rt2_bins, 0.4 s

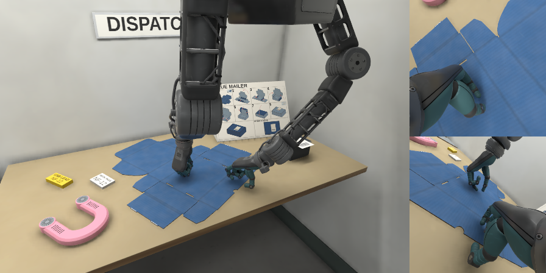R 107 -46 7, 12 0 -99, 99 1 12, 29, tips 16 16 107, 16 77 107, 6 43 74, -10 40 66. L 312 12 19, 1 -60 -80, 0 -80 60, 8, tips 15 -27 124, 16 -57 123, 6 -43 75, -10 -40 67. Base. Camera -262 647 577, 55 -72 -43, -79 -61 0

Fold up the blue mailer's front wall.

0 128 128 125 128 128 128 177 128 128 128 128 128 128 128 128 128 128 128 128 129 128 127 128 128 128 181 128 128 128 127 116 126 128 128 128 128 128 128 128 128 128
